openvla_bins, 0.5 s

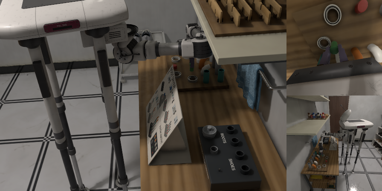R 288 -185 1919, 7 81 58, -3 -58 81, 25. Base. Camera 1091, -7 -81 -58

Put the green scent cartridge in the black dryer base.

137 169 45 128 128 128 37 128 128 128
